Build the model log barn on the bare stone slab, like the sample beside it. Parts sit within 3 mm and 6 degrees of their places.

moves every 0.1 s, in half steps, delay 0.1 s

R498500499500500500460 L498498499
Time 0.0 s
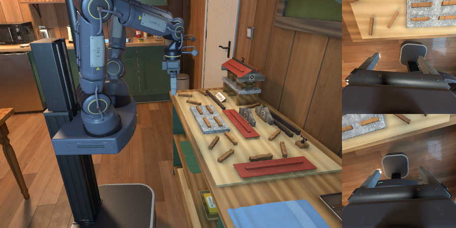C526 R501583479500600500502500400110e444499431 L507585577500600500502500400110e433500580

R506506494500496500460 L485498504
R519518486500492500460 L463496511
R537534477500486500500 L437494522
R553550468500478500500 L417492531
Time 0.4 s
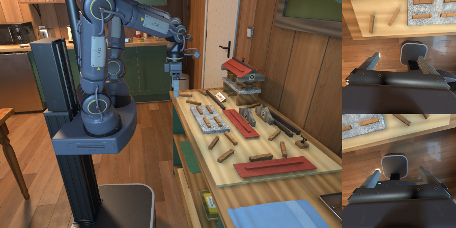C526 R505587476499600500508500400096e448499432 L501585579500600500502500400110e426500580

R566560460501474498460 L418492532
R571564456501472498460 L438494524
R572564457501472498465 L463496511
R571564459498472499500 L482498505
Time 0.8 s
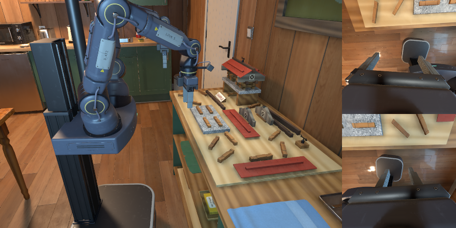C526 R520600468499600500527501404038e460504433 L488583584500600500502500400110e413500579

R568564459498474499500 L490498500
R568564459501474498500 L494498501
R570564458501472498500
R570562458499472497500 L498498499
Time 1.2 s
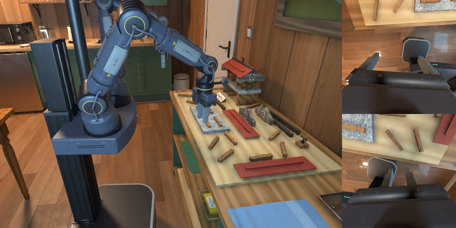C526 R535614459499600500546501411032e475513432 L487583585500600500502500400110e412500578

R568564459499472497500
R568564459501474498500
R565562462500476500500
R558558464500478500500
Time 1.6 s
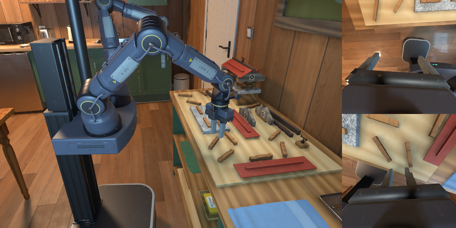C526 R549627451499600500562501421032e487525430 L487583585500600500502500400110e412500579

R544548474499482497500
R526534484499488497500
R512520493
R504510498
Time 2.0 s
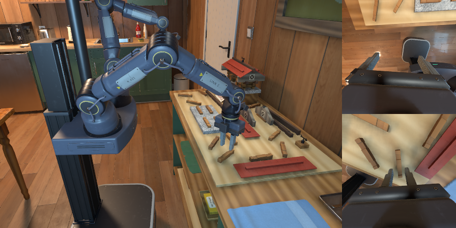C526 R556636447500600500569500428032e493533429 L487583585500600500502500400110e412500579

R498504499
R497500501500500500500
hold
hold
R498498499
